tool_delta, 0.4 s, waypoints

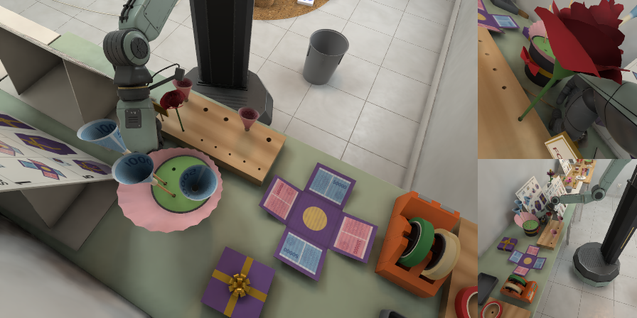R -178 603 304, 6 99 -10, 2 -10 -99, 4, tips 22 39 129, 24 73 130, 8 52 90, -13 48 80. Camera 1369, 3 89 46, 100 -4 0

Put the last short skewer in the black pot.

R502500509500501499501t500499500i500499500m500500500r501500500
